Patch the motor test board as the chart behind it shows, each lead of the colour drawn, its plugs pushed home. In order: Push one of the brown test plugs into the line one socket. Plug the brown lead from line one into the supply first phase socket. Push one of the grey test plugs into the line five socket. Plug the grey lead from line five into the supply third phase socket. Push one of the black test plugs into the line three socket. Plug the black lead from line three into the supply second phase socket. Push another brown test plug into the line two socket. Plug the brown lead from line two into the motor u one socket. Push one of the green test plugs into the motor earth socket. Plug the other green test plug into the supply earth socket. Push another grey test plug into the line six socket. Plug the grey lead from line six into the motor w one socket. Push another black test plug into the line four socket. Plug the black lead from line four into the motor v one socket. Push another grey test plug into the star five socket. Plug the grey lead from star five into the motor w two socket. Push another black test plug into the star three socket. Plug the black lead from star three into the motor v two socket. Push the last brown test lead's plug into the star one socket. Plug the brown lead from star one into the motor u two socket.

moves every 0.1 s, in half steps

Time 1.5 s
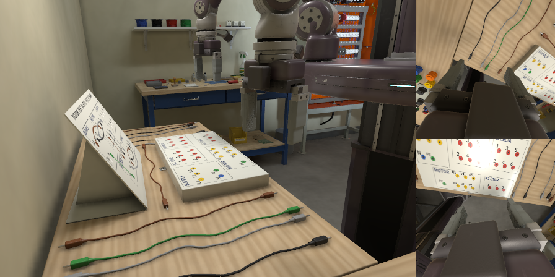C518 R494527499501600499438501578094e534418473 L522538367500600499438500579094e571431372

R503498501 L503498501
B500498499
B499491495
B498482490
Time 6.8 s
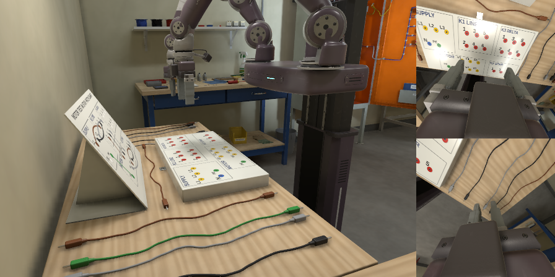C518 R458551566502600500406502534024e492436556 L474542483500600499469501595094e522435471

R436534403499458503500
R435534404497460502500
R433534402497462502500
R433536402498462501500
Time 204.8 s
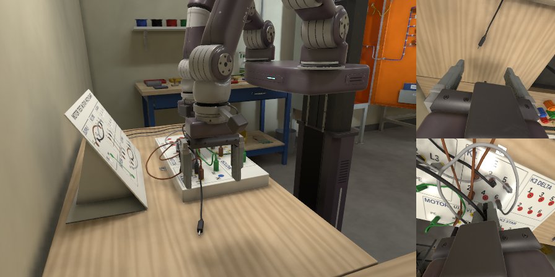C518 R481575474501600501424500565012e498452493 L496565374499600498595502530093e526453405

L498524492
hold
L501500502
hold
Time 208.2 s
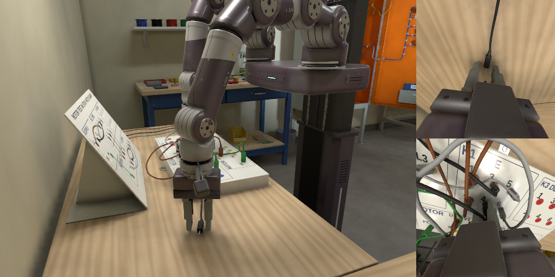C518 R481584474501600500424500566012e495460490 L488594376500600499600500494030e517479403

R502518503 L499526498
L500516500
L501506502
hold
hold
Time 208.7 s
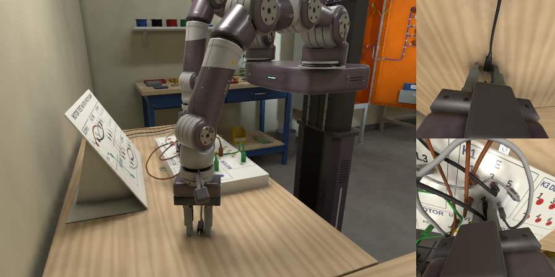C518 R481584474501600500424500566012e495461490 L488597375499600499600501494030e517483403

R502508503 L501502502500500500470
R502500503
R502498503
hold
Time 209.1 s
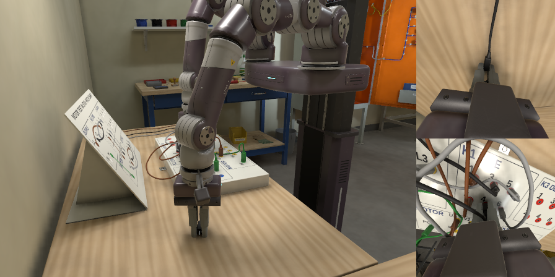C518 R481584474501600500424501565012e496460490 L488597375500600499600500494012e517482403

L499502503
hold
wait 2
R502498503502500499512
hold
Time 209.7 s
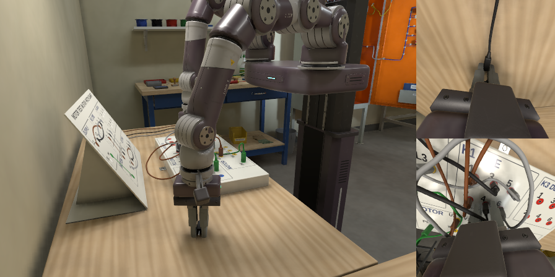C518 R481584474501600501424500565024e496460490 L488597375500600499600500494012e517482403

hold
hold
R500494500 L500496504
R500488500 L500486504
R501476502 L500464504497498502500
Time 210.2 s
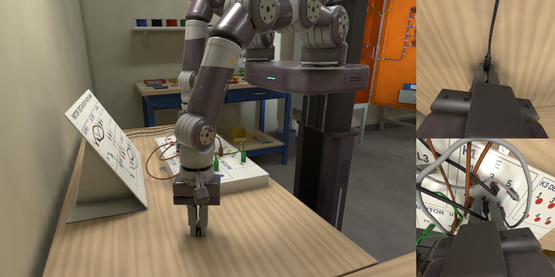C518 R481583474501600501424500565024e496459490 L487596375499600499600501494012e517481403

R503462505 L503440505489496502500
R503450505 L507424515483492503500
R502440503 L510418531478490506500
R502436503499500498500 L511422552480488512500
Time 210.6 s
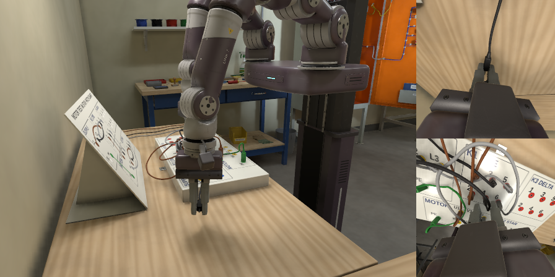C518 R481573474501600501424500565024e498451493 L488582378496599487600504499012e518465408

R508434505495500496500 L510428571488486519500
R514432508491500489516 L512434584501484525500
R522432513485500483500 L514438592512482528500
R527432514482500478500 L516440596520480530500
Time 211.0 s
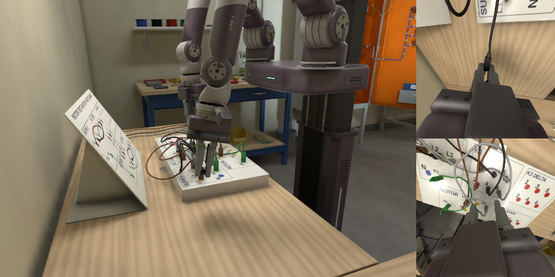C518 R484559475508600494425510565040e501439501 L490567394481597484597521510012e524448419

R533430515479500473500 L517442597526480531500
R534428514476500472500 L516446600530480531500
R534428514473500472500 L514448599537478529500
R534428514475500471500 L516456603542478526500
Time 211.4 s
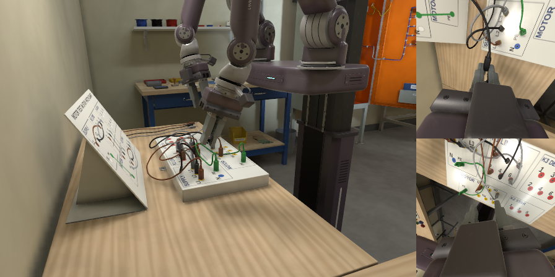C518 R490546477524595480428531562040e503429512 L492557411463593496589536527012e529435424

R534432514476500472500 L518468606545480524500
R531444509481498476500 L517480609549480519500
R524464502486498481500e499492514 L519488612554480516500e491520501
R518486491489500486500e491504501 L520494614557482512500e486534499
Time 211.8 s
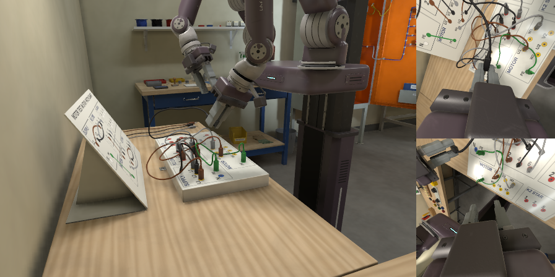C518 R497532479541584465436554555040e504425519 L496550437447582522575534556012e529434426

R512508481e486514488 L520494614559482509500e478546499
R508520479498500497500e486518481 L519494608559484504500
R505522478e489518478 L519494596553488503500
R504518484e490516483 L515496575543492502500
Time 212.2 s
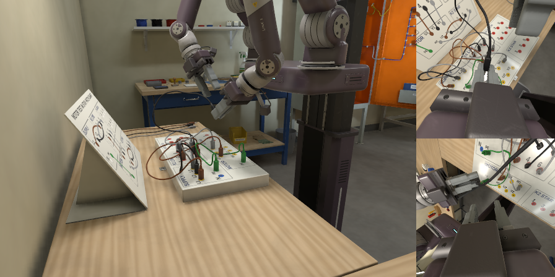C518 R498535475544582463438558554040e502428516 L500549459440566545567510574012e524443427

R504512491 L511496549529494501500
R502506496 L507498526515496502500
L503500512
R503500501
